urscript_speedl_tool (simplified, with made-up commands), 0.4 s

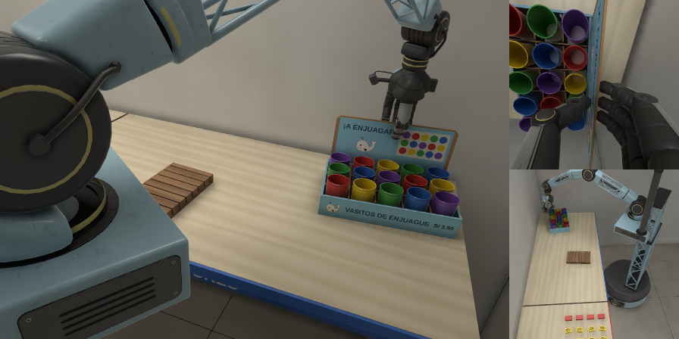R 414 397 985, 3 99 12, 23 -12 97, 10, tips 0 -17 175, 30 15 178, 0 16 178, -30 15 178. Base. Camera 584, 3 49 87, 100 -5 0

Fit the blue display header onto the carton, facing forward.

speedl(in_tool([0.000, 0.008, -0.070, 0.00, 0.00, 0.00]), a=5)
rq_move(220)
set_thumb([0.000, -0.009, 0.003])
set_index([0.000, 0.010, 0.000])
set_middle([0.000, 0.007, 0.000])
set_ring([0.000, 0.008, 0.000])
set_base([0.000, 0.000, 0.000])
